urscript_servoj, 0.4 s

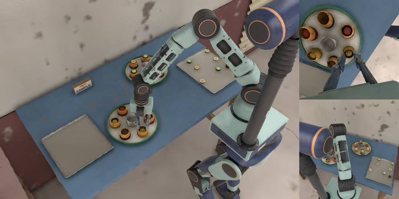R joints -31 37 25 107 -23 41 118, 334 367 78, 0 0 -100, -75 -66 0, 30. Torso joints 380. Base. Camera -358 866 1217, 52 -41 -75, -63 -78 -1
servoj([-0.5388, 0.6509, 0.4350, 1.8662, -0.4018, 0.7133, 2.0527])
rq_move(200)
set_torso([0.380])
set_base([0.000, 0.000, 0.0000])

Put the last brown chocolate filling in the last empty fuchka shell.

servoj([-0.3690, 0.5178, 0.4419, 2.0609, -0.3640, 0.6391, 1.9046])
rq_move(182)
